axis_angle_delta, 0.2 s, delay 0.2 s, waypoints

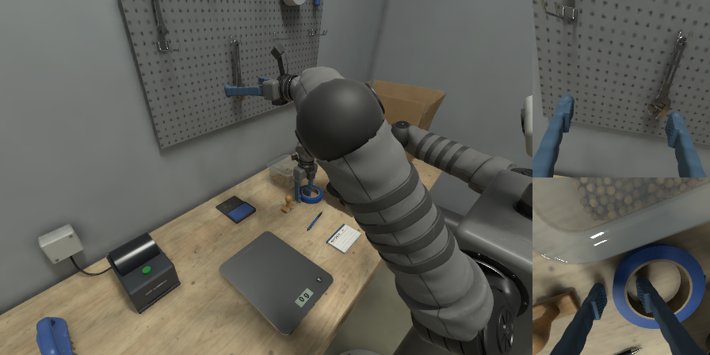R 641 -81 920, 0 0 -100, -8 -100 0, 42. L 720 147 1421, 98 12 -14, 12 -99 2, 124. Camera 82 599 1612, 64 -53 -56, -64 -77 0

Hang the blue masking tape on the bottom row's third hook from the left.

right position: 0.0 0.0 0.0; gripper: 0.2
left position: 0.1 0.0 0.0
